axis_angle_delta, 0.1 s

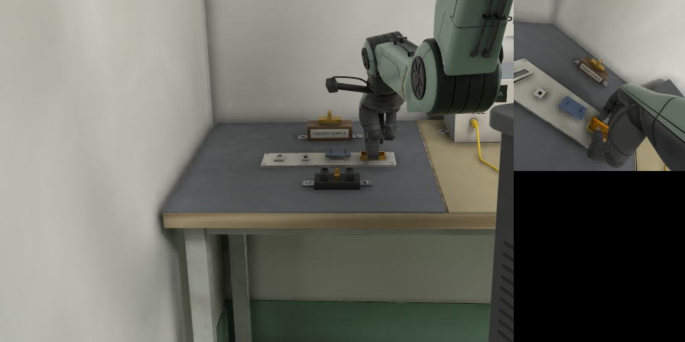R 694 -143 831, 0 0 -100, 91 -42 0, 13, tips 22 32 129, 24 76 131, 8 52 89, -13 48 80. Camera -588 501 1300, 90 -28 -33, -31 -95 -5

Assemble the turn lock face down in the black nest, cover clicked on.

position: 0.0 0.0 0.0; gripper: 0.0; thumb: 0.1 0.4 -0.2; index: 0.1 -0.3 -0.2; middle: 0.0 0.0 -0.4; ring: 0.0 0.0 -0.4
